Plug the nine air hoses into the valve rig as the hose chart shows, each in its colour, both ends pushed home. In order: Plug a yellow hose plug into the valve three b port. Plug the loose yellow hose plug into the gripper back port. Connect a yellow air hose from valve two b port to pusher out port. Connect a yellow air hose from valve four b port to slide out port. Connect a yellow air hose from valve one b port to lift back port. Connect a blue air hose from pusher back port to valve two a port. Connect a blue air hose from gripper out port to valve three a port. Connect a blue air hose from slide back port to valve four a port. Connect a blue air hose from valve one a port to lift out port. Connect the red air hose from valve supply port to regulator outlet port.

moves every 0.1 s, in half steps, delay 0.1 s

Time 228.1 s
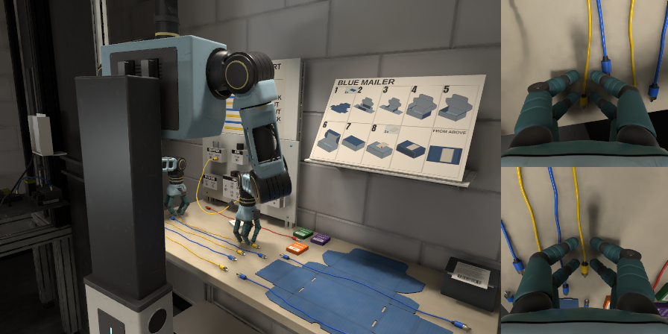C511 R500625514500600500563500578015t519484631i519515631m481516631r481485631e514551441 L421626581500600499418499443015t518516631i519485631m481484631r481516631e392551514

R500504497500500500500
hold
hold
hold
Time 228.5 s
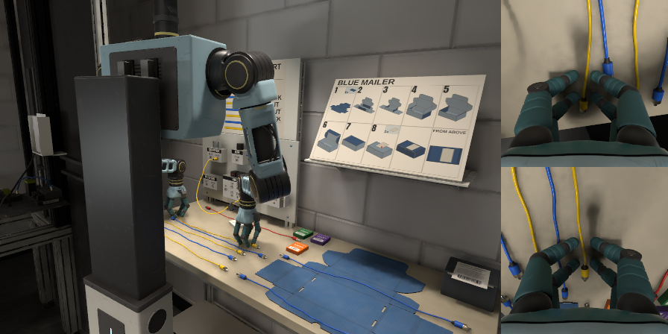C511 R500627514500600500563500578015t519485631i519516631m481516631r481485631e513551441 L421627581500600500418500443015t518515631i519484631m481484631r481516631e392551514

Lt501500500
Rt500503500i500496500m500496500r500503500 Lt501496500i500504500m500504500r500496500
R500506497500502500500t500506498i500491497m500492497r500508497 L502506496500502500500t500494498i500509497m500509497r500491497
R500508497t500512495i500482492m500483493r500517493 L503508494t500488495i500518492m500518493r500483493
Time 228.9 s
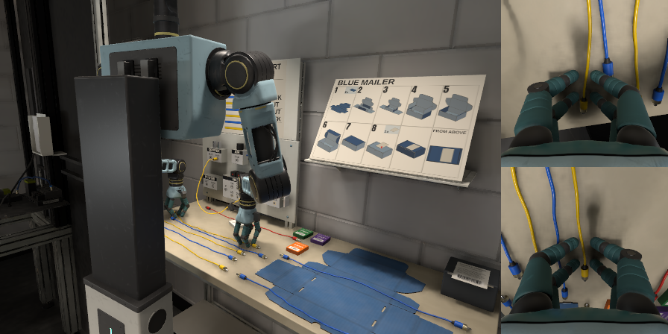C511 R500627514500600500563500578015t519485631i519515631m481515631r481485631e513551441 L421627581500600500418500443014t519515631i519485631m481485631r481515631e392551514

Rt500516492i500477488m500479489r500522489 Lt500485493i500523489m500521490r500479490
Rt500510496i500487494m500486494r500514494 L503504497500502500500t500491497i500512495m500512495r500488495
Ri500490495m500488494r500513494 Lt500494498i500509496m500508496r500492496
Rt500507498m500488495r500512495
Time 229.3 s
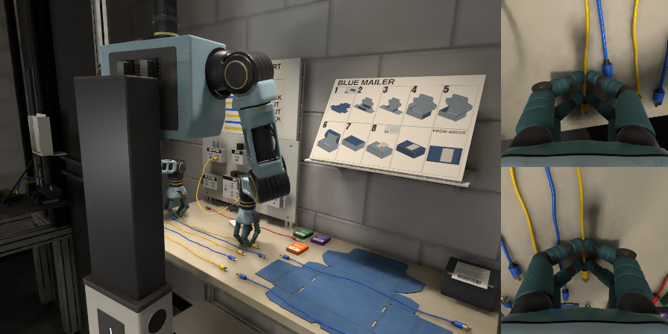C511 R500627514500600500563500577000t519492628i519505627m481508628r481492628e513551441 L421627581500600499417500444001t519509629i519492629m481492629r481508629e392551514

Ri500491496m500489495 Li500508497m500507497r500492497
Rt500506498r500511495 Lt500495498r500493497
Rm500488495r500512495 Lt500494498i500509496m500508496r500491496
Rt500510495i500485492m500483491r500517491 Lt500489495i500516492m500515492r500484492
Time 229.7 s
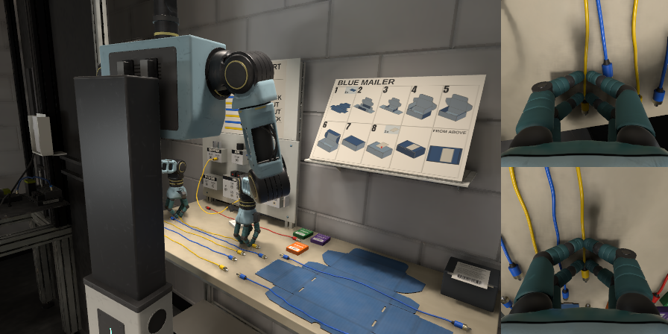C511 R500627514500600500563500577000t519492629i519506628m481508629r481492629e513551442 L421627581500600499417500444001t519509629i519492629m481492629r481509629e392551514

Rt500511495i500484492m500482491r500518491 Lt500488495i500518491m500518491r500482491
hold
hold
R500502500i500484491 L501502499t500487494i500518490
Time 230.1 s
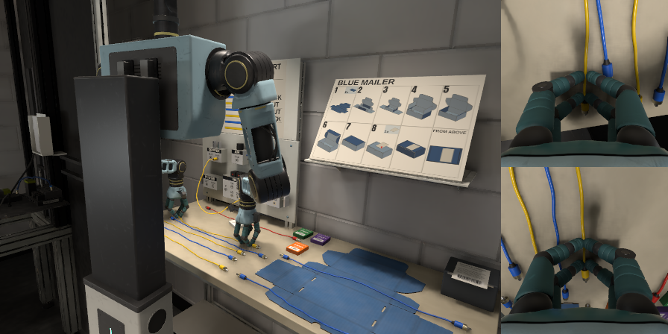C511 R500627514500600500563500577000t519492629i519505628m481508629r481492629e513551442 L421627581500600499417500444001t519509629i519493629m481493629r481508629e392551514

R500500500 L501500499m500518490
R500498500 L501498499
R501496499 L500496497
Rt500509496i500487493m500484492r500516492 L500496497t500489495i500516492m500515492r500485492
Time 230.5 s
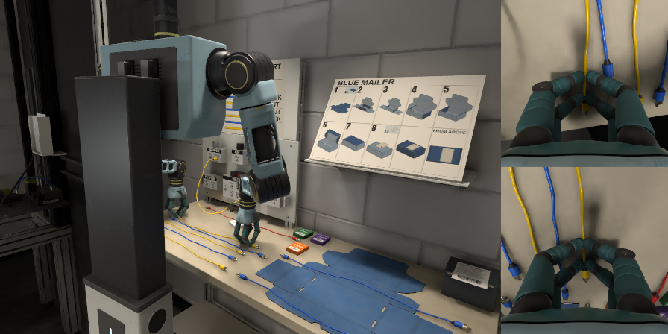C511 R500627514500600500563500577000t519492629i519505628m481508629r481492629e513552442 L421627581500600499417500444001t519509629i519493629m481493629r481508629e392551514

R500494497t500505498i500493497m500491496r500509496 L500492497t500493498i500509496m500508496r500491496
R497482497t500503500i500496499m500494498r500506498 L500472497t500495499i500506498m500505498r500494498e503502492
R499464499t500503499 L500446497e497502489
R500444497t500504499i500495498 L502414496t500494498i500508497m500508497r500492497
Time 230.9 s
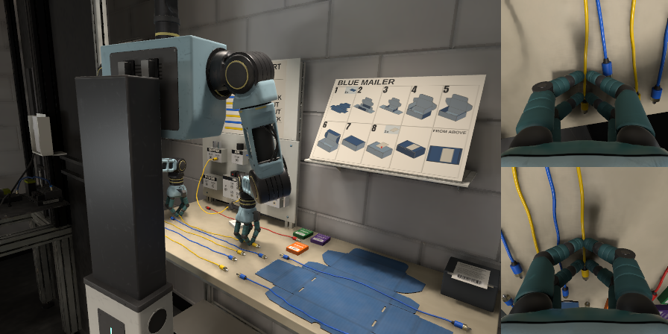C511 R500625514500600500563500577000t519492630i519506629m481508629r481492629e513552441 L421624581500600499417500444001t519509630i519492630m481492629r481508629e392551513

R501428499t500505498i500493497m500491497r500509497 L503386494501502501500t500492497i500511495m500511496r500490496
R499410499t500507497i500491495m500489495r500511495 L513364485501516501500t500491496i500514494m500513494r500487494
R497396500499496499500t500508496i500488494m500486493r500514493 L526358472499534501500t500489495i500516492m500515492r500485492
R494386506499484499500t500510496i500486493m500484492r500516492 L544386456499558501500t500487494i500519491m500517491r500482491
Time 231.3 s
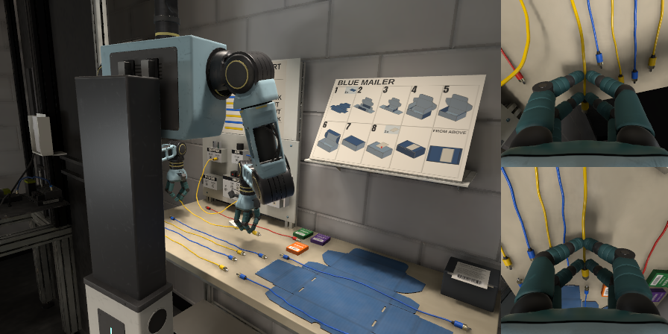C511 R500612514500600501563500577000t519492630i519506629m481508630r481492630e515551439 L423604580500600501414501449001t519509630i519492630m481493630r481508630e389551511

R491386514499468499500t500511495i500484492m500482491r500518491e525488535 L555426445499576501500t500486493i500521489m500519489r500480489
R488408522497452497500t500513494i500482490m500480489r500520489 L564458439497588500500
R487434527497440497500 L564472439497592500500
R487458529497434497500 L565478441497592500500
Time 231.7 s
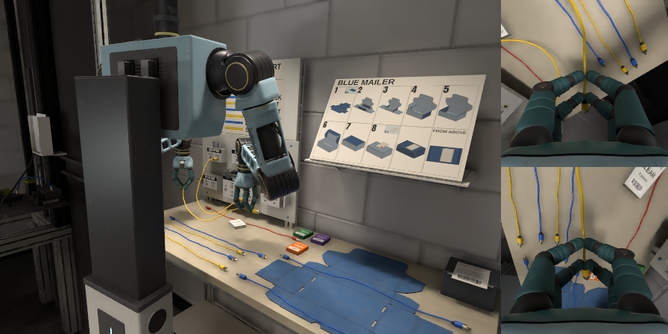C511 R498593517501600500546499589000t519493629i519505629m481508630r481493630e519550443 L433591571500600501400500492000t519509630i519493630m481493629r481508629e386550512

R487468529497434497500 L565480444497592500500
R487474527500434497500 L567480445497592500500i500520489e506494527
R488476525500434497500 L567478445497592500500e513494529
R489476527500434497500 L568478449499592499500e519494532
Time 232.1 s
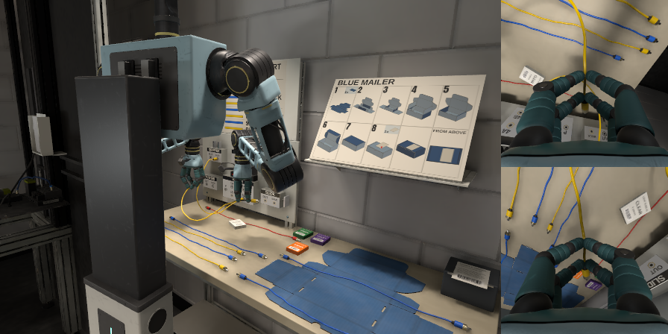C511 R496588523503600500506500600000t519493629i519505629m481508630r481493630e522546452 L444587561500600500412500547000t519509630i519493630m481493629r481508629e384549516

R491476525500438497500m500480489 L566478451499590499500
R494480522501446499500 L561482456499580499500
R495482518500454500500 L552484465499568499500
R497488511500470500500 L535490475499544499500
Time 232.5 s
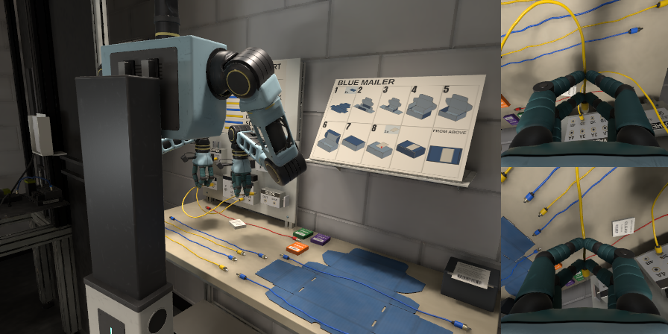C511 R494584527505600502469500595000t519493629i519505629m481508630r481493630e525543458 L456584553500600500447500585000t519509630i519493630m481493629r481508629e388548521

L517494486499522499500
Rt500508496i500488494m500486493r500514493 Lt500488494i500517491m500517491r500483491
Rt500504499i500494498m500492497r500508497 Lt500492497i500511496m500510496r500490496
Lt500494498i500508497m500507497r500493497
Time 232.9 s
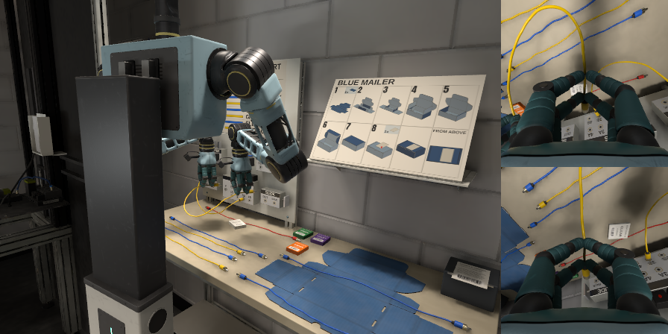C511 R494583529505600502460500592000t519493630i519505629m481508630r481493630e526542460 L459583551500600500460500592000t519509630i519493630m481493629r481508629e390547524

L499500499500500500500
Rt500506498i500493497
Rm500491496r500509496
hold
hold
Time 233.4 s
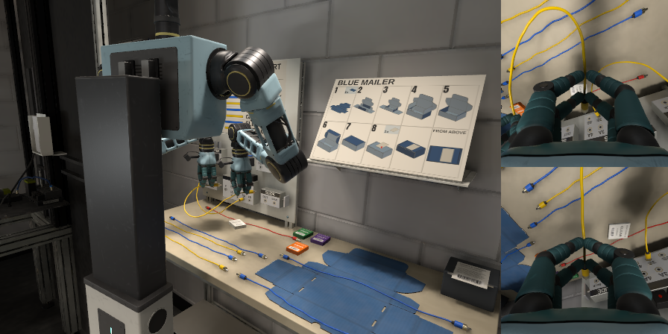C511 R494583528504600502461500592000t519493630i519506630m481508630r481492630e526542460 L459583551500600499460501592001t519509631i519492630m481492630r481508630e390547524

Rm500490496
B500500501
B500500509
B500500524
Rr500510496 B500500540
Lr500492497 B500501552
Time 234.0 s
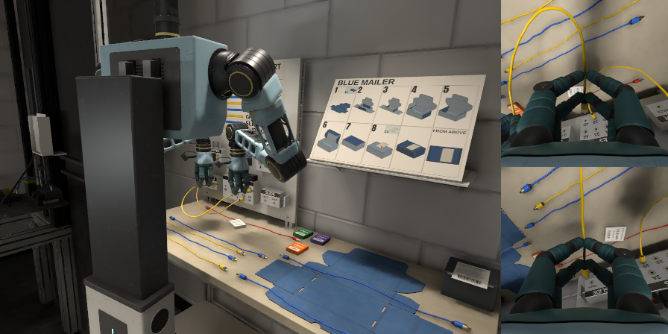C511 R491583531504600502456500590000t519493630i519506630m481508630r481492630e526542463 L454583552500600499456500590001t519509631i519492630m481492630r481508630e388547522

B500501562
Ri500492497 B500501569
B500501572
Lt500493497 B500501570
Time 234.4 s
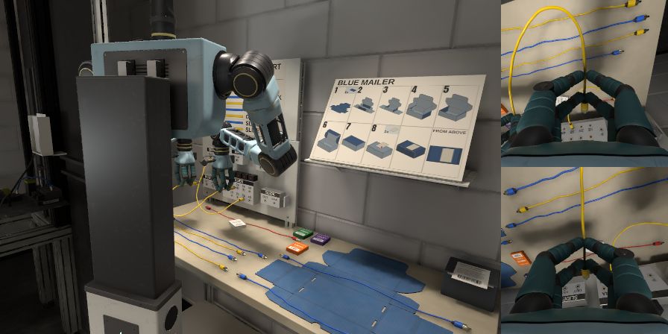C511 R474583539504600503440500580000t519493631i519506630m481508630r481492630e522542478 L434583553500600499440501580001t519509631i519492630m481492630r481508630e375547512

B500500565
B500500555
B501501543
B501501529
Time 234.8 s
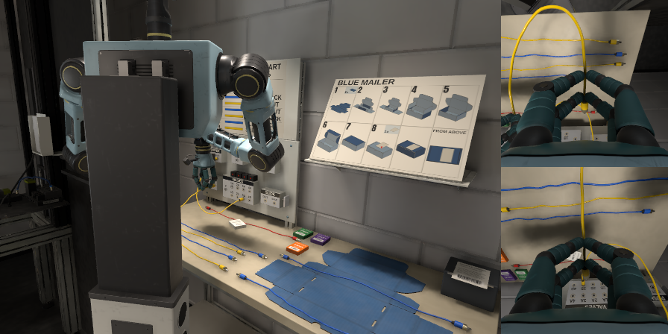C511 R456583544503600504427500568000t519492631i519505630m481508630r481492630e514542494 L415583550501600500426501567001t519509631i519492630m481492630r481508630e364547499

B500500513
hold
hold
hold
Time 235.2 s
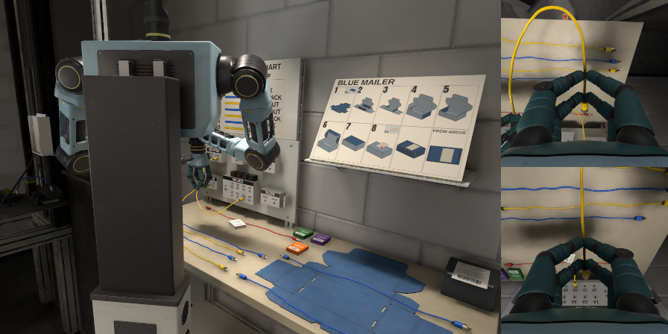C511 R453583545503600504424500565000t519492631i519505630m481508630r481492630e512542498 L411583550501600500424501565001t519509631i519492630m481492630r481508630e362547495

L501498499
hold
hold
hold
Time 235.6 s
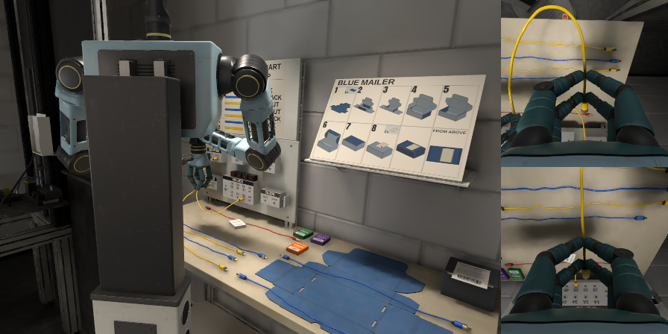C511 R453583545503600504424500565000t519492631i519505630m481508630r481492630e512542498 L412583550500600499424501565001t519509631i519492630m481492630r481508630e362547495

hold
R512536513 L506506524
R527572532503502497500 L510514554
R551596559506502494500t500507497i500491496m500489495r500511495 L513522584
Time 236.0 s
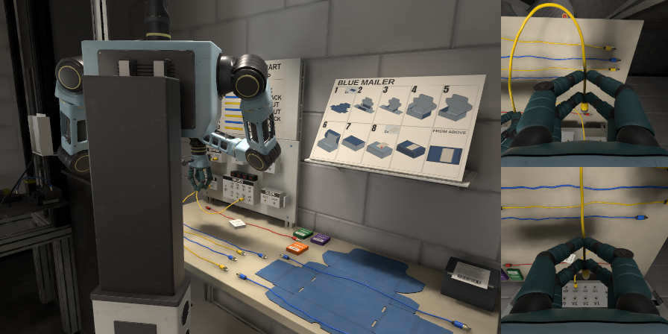C511 R454586546503600504424500565000t519492631i519505630m481508630r481492630e512542498 L412583552500600500424501565001t519509631i519492630m481492630r481508630e362547496

R571594581512502492500t500509496i500489494m500486494r500513494 L514524597501502501500t500492496i500511495m500511495r500490495
R581576591512500492500t500510495i500486493m500484492r500516492 L517526599t500490496i500513494m500513494r500487494
R580554587510500493500t500511494i500484491m500482491r500518490 L517524597t500489495i500516492m500515493r500485493
R570528574t500509496i500487494m500486493r500515493 L515520585t500487494i500518491m500517491r500483491
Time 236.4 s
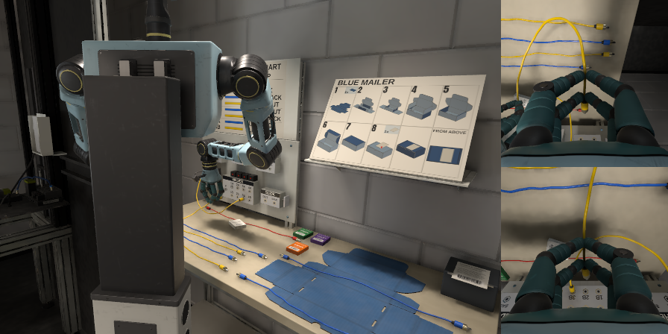C511 R466602561508599508425501566000t519493630i519505630m481507630r481492630e513540499 L415588569500600499424501565000t519509631i519493630m481492630r481508630e369544507

R555510558t500505498i500494497m500492497r500509496 L511516572t500486493i500520489m500519490r500481490
R534500533t500504499i500495498m500494497r500507497 L507510545t500485493i500521489m500520489r500480489
hold
R504498502503500500500m500493497
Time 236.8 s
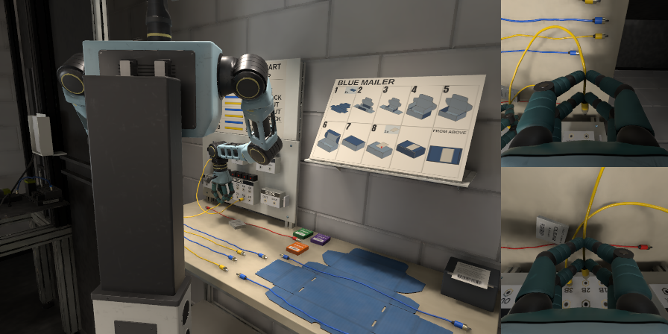C511 R475605570509599509425501566000t519493631i519506630m481508630r481492631e513537503 L417591581500600499424500565000t519509631i519493630m481493630r481508630e376538516

Rr500508497 Lt500489495i500514493m500514493r500487493
Lt500493498i500508497m500508497r500492497
Lt500493497i500508496
Li500509496
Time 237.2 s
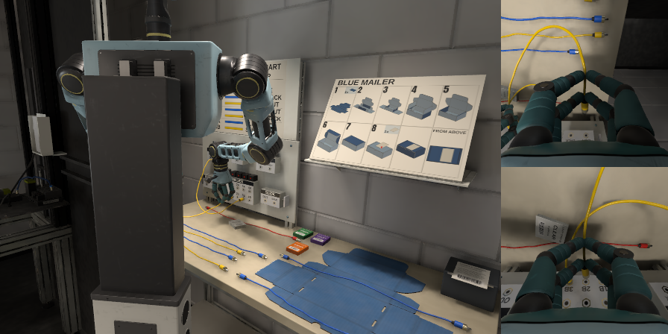C511 R475605570509599510425500566000t519493631i519506630m481508630r481492631e514537503 L417591581500600500424500565000t519509631i519492630m481492630r481508630e376538516

Lm500509496
L499500499
hold
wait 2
R505496509497506503500
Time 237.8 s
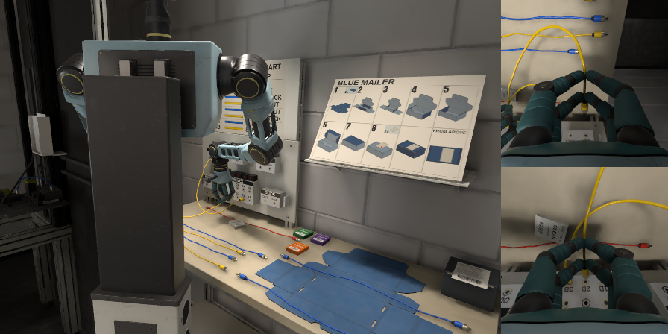C511 R475605570509599510425500566000t519493631i519506630m481508630r481492631e514537503 L417592582500600500424500565001t519509631i519492630m481492630r481508630e376538516

R512496519493512507500
R515498522
R515500519498506504500
R512504513
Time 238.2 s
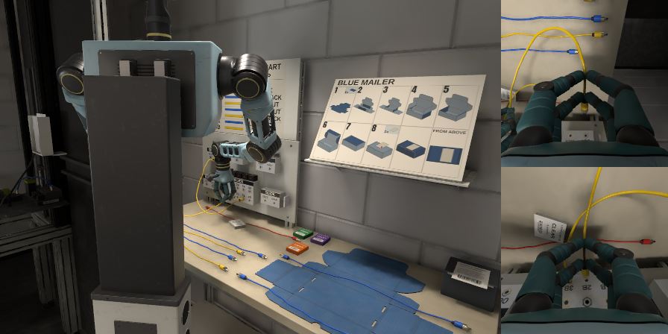C511 R476605573507600507428500570000t519493631i519506630m481508630r481492631e512536505 L417592582500600500424500565001t519509631i519492630m481492630r481508630e376538516

R510506507
R507504504
R507500504
hold
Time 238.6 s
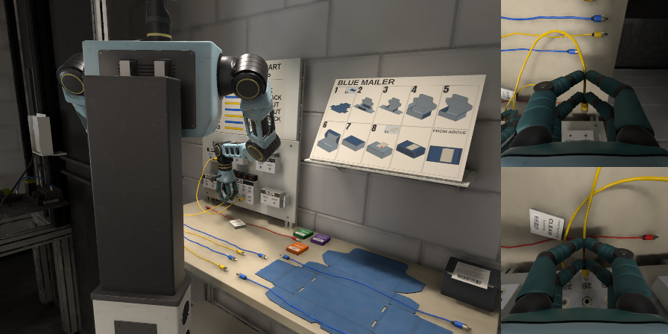C511 R478606575506600507429499570000t519493631i519506630m481508630r481492631e512535506 L417592582500600500424500565001t519509631i519492630m481492630r481508630e376538516

hold
hold
R506498503
R507498504
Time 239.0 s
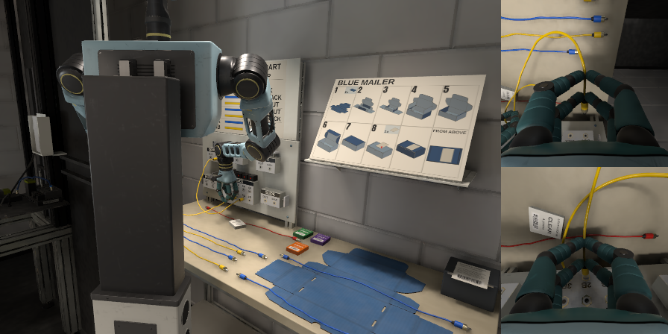C511 R479606576506600507429499570000t519493631i519506630m481508630r481492631e512535506 L416592582500600500424500565001t519509631i519492630m481492630r481508630e376538516

R508498506
R510500507
R510500507 L501498499
R511500509
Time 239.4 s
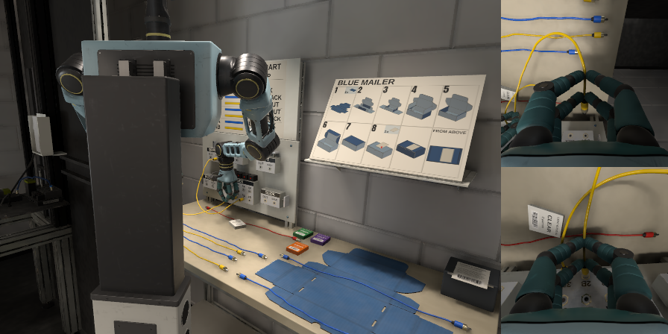C511 R479605577506600507429499570000t519493631i519506630m481508630r481492631e512535506 L416592581500600500424500565001t519509631i519492630m481492630r481508630e376538516

R510500507i500494497m500494498
R513500507t500505498i500492497m500493498r500506497
R514500509t500506497i500491496m500492497r500508496
R515500510t500507497i500490496m500491496r500509496
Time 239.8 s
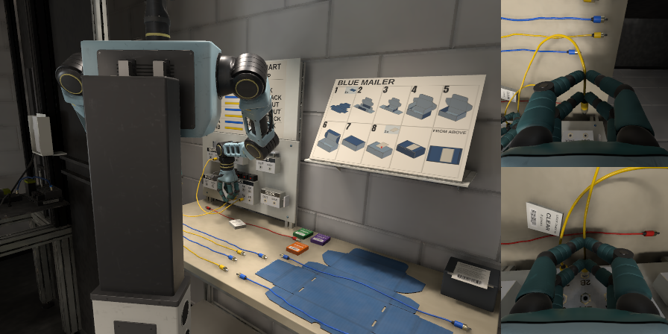C511 R480606578506600507429499570000t519494631i519506630m481505630r481495630e511534507 L416591581500600500424500565001t519509631i519492630m481492630r481508630e376538516

R515500510t500508497i500489495m500489495r500511495
R515500510t500509496i500487494m500488494r500513494
Ri500486493m500486493r500514493
Rt500510495i500485492m500485492r500515492
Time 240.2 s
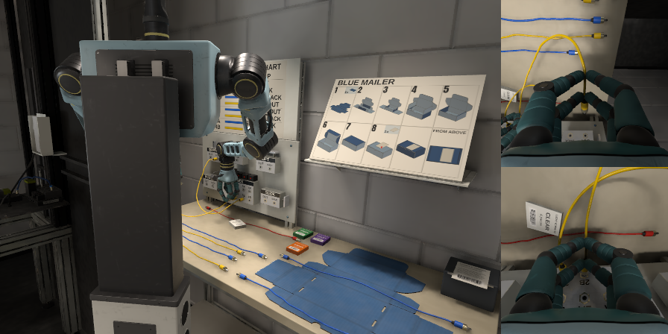C511 R480605578505600507428499570000t519494631i519505630m481506630r481494630e511534508 L416591581500600500424500565001t519509631i519492630m481492630r481508630e376538517

Rt500511494i500484491m500484491r500516491
Rt500512494i500483491m500483491r500518491
R515500505t500512494i500482490m500482490r500519490
R516498502t500513493i500480489m500481489r500520489
R517498500i500479488m500479488r500521488
Rt500514492i500478487m500478487r500522487
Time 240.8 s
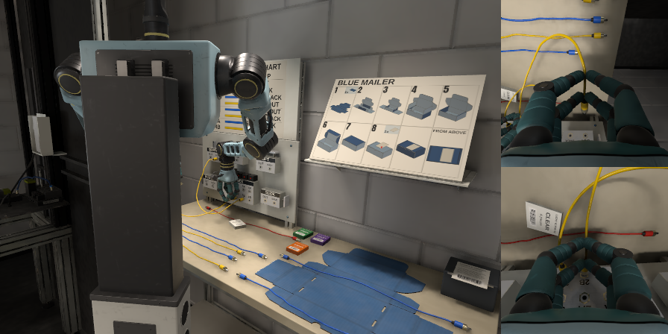C511 R480605578505600507428499570000t519495630i519505630m481506630r481495630e511534507 L416591581500600500424500565001t519509631i519492630m481492630r481508630e376538517

Rt500515492i500477486m500477486r500522486
Rt500516491i500476485m500476485r500523485
Ri500475484m500475484r500524484
R513498505
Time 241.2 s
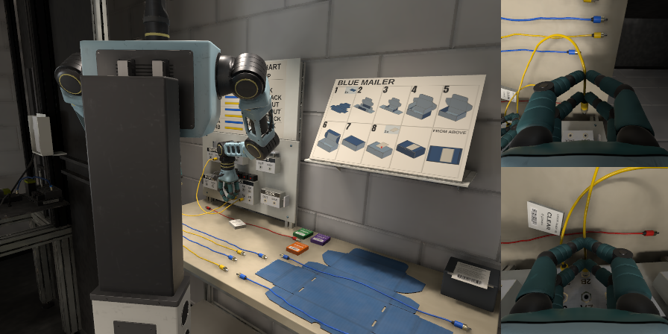C511 R480605577505600507428499570000t519495630i519505630m481506630r481496630e512534507 L416591581500600500424500565001t519509631i519492630m481492630r481508630e376538517

Rt500516491
hold
hold
R511498503
